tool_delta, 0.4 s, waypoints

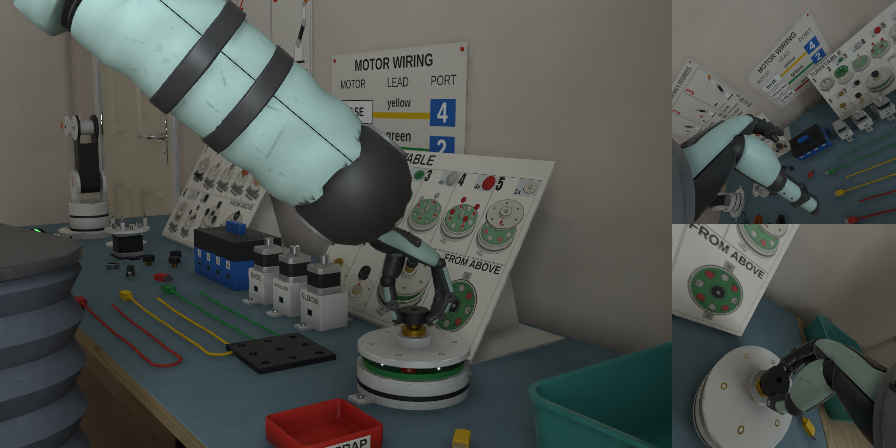R 95 245 847, 0 100 0, 100 0 -4, 26, tips 8 19 104, 20 59 106, 5 57 105. L -337 -117 1174, -1 100 0, -65 -1 -76, 81, tips 13 10 103, 18 -89 104, 3 -90 105. Base. Camera 339, 0 16 99, 100 0 0

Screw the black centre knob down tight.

R503499499500500502495t507494500i500507500m500506500 L499499501500500500500 B500500501
